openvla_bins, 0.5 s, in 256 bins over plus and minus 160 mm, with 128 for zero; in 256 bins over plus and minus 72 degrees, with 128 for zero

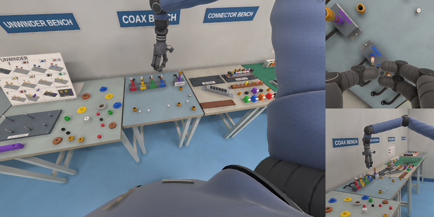R -18 -275 766, -4 70 71, -55 58 -60, 0, tips 0 -13 158, 15 10 160, -15 8 159. Base. Camera 566, 0 -64 -77

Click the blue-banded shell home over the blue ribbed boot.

130 124 132 128 128 128 0 128 128 128 128 128 128 128 128 128 128 128 128
